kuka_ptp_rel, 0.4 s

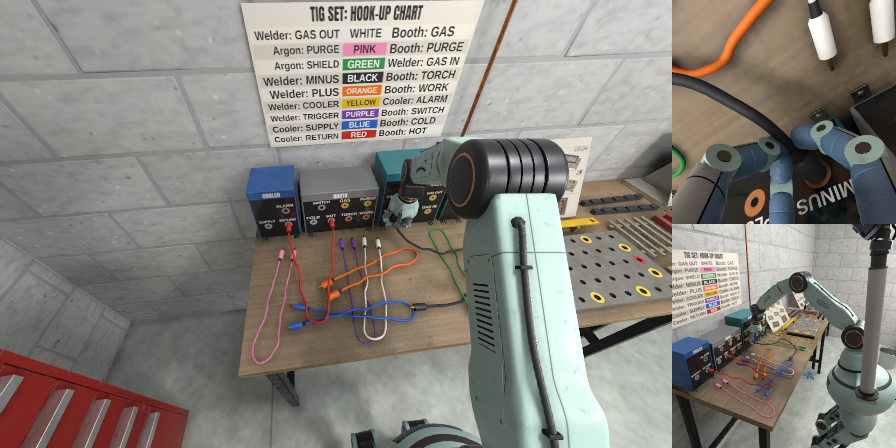R joints 9 41 80 4 40 -38, 618 -96 66, 20 -1 -98, 87 45 17, 2, tips 0 -3 146, 15 6 145, -8 2 142. Torso joints 283. Base. Head -8 46. Camera 51 199 685, 69 -10 -72, -14 -99 0

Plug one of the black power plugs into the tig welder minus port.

PTP_REL {A1 0.08, A2 -0.84, A3 1.64, A4 0.11, A5 -0.84, A6 -0.19}
GRIP(22.1)
